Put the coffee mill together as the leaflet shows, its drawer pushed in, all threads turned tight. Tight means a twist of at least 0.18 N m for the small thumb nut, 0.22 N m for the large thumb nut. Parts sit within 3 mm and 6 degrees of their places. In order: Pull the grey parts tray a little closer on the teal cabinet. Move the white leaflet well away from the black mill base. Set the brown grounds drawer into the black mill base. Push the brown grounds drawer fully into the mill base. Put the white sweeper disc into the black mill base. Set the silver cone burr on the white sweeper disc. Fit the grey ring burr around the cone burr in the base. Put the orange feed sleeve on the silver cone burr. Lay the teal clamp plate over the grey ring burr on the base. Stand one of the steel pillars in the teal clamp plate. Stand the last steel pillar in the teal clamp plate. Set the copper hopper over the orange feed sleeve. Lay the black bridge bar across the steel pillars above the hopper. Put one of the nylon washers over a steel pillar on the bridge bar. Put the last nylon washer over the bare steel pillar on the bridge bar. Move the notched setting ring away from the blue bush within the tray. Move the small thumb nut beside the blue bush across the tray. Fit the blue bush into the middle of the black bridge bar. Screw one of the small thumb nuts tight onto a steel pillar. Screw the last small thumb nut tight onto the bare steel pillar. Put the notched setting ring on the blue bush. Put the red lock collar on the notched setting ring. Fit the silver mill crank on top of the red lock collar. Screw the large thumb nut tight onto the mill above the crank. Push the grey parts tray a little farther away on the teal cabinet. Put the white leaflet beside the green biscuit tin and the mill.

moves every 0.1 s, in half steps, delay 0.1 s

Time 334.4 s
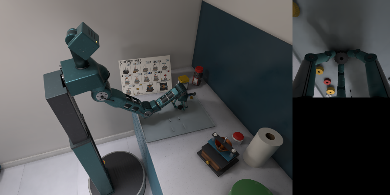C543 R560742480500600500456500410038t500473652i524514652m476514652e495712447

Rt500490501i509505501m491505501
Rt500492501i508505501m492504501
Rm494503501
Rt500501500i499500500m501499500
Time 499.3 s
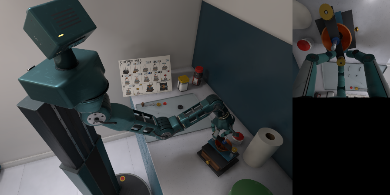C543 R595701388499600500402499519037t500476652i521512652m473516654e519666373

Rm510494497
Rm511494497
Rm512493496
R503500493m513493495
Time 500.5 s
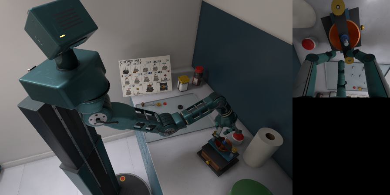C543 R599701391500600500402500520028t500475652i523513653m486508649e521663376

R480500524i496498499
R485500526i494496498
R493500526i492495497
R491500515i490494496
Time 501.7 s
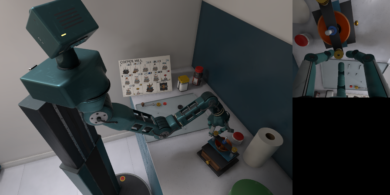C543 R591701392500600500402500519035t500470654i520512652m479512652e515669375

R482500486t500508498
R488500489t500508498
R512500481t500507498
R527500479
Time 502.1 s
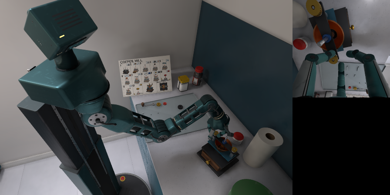C543 R588701387500600500402500520033t500475653i521512652m479512652e514671373

R524500490t500499500
R517500504t500497501
R521500511t500496501
R528502511m504497499
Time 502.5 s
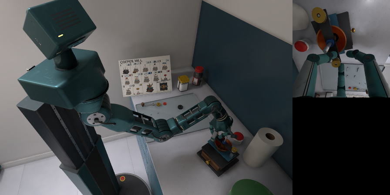C543 R591701385499600500402499519034t500478652i521512652m475514653e517669372

R530502507m506496498
R528502499m509495498
R521500492m510494497
R517498497m511494497
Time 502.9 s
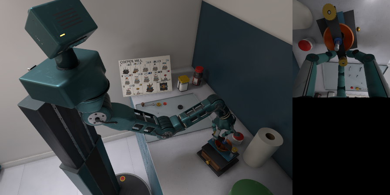C543 R596701388499600500402499519037t500475652i521512652m473516654e519666374

R513498520m511493496
R507498533m511494496
R497500525m503498499
R487502513m497502501
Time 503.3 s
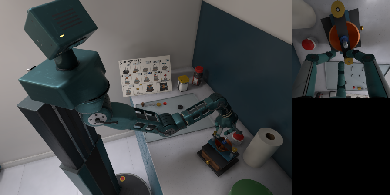C543 R599701391500600500402500520029t500475652i522513653m483510651e522662376

R480502513m495503502
R476502518m495503502
R480500524i496498499
R487500527i494497498
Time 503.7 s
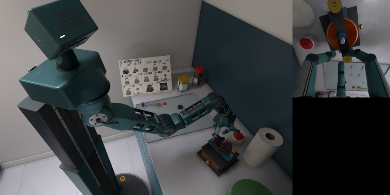C543 R597701392500600500402500520035t500475652i526515654m480512652e520664377

R493502526i492495497
R498502520i490494497
Ri489494496
Ri489493496
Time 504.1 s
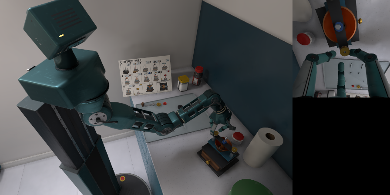C543 R594701396500600500402500520037t500475652i527515654m479512653e518665379

Ri489493496
Ri489493496
Ri489493496
hold
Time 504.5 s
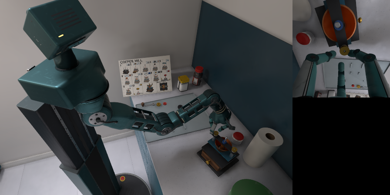C543 R593701397499600500402499520035t500475652i524514653m479512653e518665379

Ri489494496
R491498494
R472498485
R475500483
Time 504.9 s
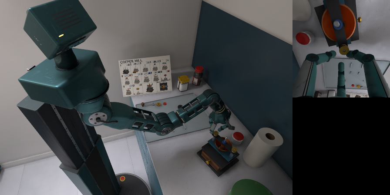C543 R592701397500600500402500520030t500475652i518510651m479512653e517666378

R491502482i504502501
R501502478i507504503
R499502472t500503499i508505503
R494500471t500504499
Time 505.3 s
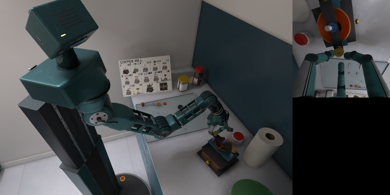C543 R590701394500600501402500519031t500472653i516509650m479512653e515669376

R487500472t500506499
R483500477t500508498
R482500486t500509497
R496502486t500508497
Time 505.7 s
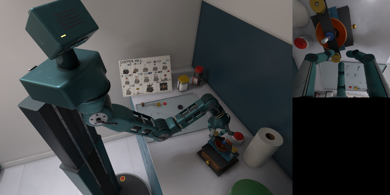C543 R589701388500600500402500520035t500472654i521512652m479512653e514671374

R517502478t500507497
R525500484t500503499
R521500499t500498501
R518498510t500496501
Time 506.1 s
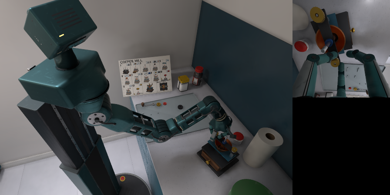C543 R591701385499600500402499520031t500479651i521512652m477513653e516670372

R523498514t500496501m503498499
R528500511t500498501
R531500504m506496498
R527500497m508496497
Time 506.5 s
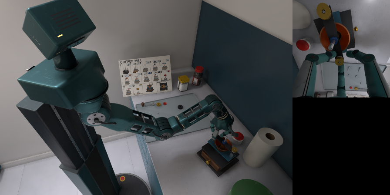C543 R594701387499600500402499519036t500475652i521512652m474515654e518667374

R520500490m508495497
R514498503m509495497
R509498525m508495497
R502498529m507496497
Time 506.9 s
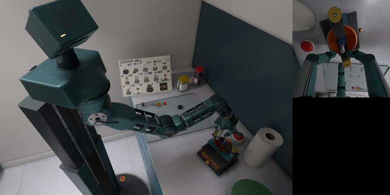C543 R599701388499600500402499520033t500475653i521512652m477513653e521663374

R491500515m499500500
R483502511m496502502
R477502512
R477500519
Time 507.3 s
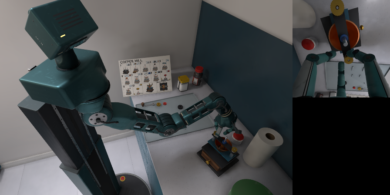C543 R598701391500600500402500520032t500475653i523513653m481511651e521663376

R480498524i496498499
R488500526i494497498
R496502524i493496498
R488502510i492495497
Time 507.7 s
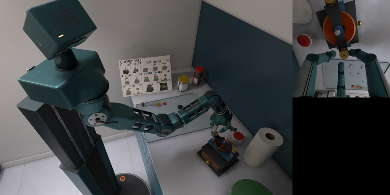C543 R594701395500600500402500520036t500475653i526515654m479512652e518665378

R471500495i491495497
R474500485
R492498484i500500501
R502500477i503502501
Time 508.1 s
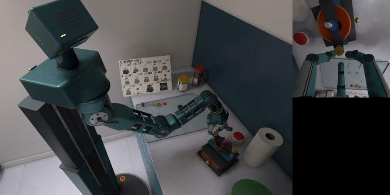C543 R590701395500600501402500520030t500474653i518510651m479512652e515669377

R503500470
R498500463t500502499
R490500461
R482500471t500505498
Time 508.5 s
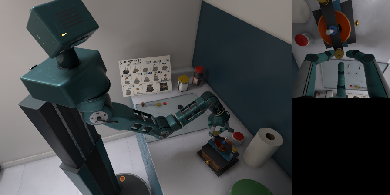C543 R591701392500600500402500519034t500471654i521512652m479512652e515669375

R480498487t500506498
R502490506t500505498
R533478522t500504499
R537476522500478500500
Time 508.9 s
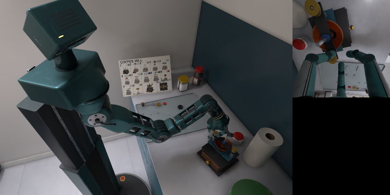C543 R589700387500600500402500520032t500475652i521512652m479512652e514671374

R519490512500452500500t500501500
R504498500499456498500t500498501
hold
R498498497502496499500t500498501
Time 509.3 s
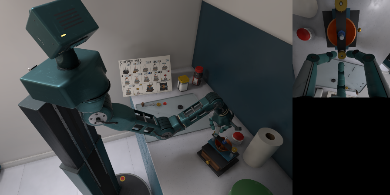C543 R594698391500600499400500496031t500477652i521512652m479512652e518667374

hold
hold
hold
hold
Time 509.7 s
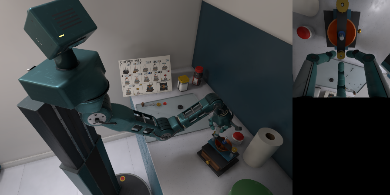C543 R593698390500600500400500494032t500476653i521512652m479512652e518667373

R499498498
hold
hold
R500500500
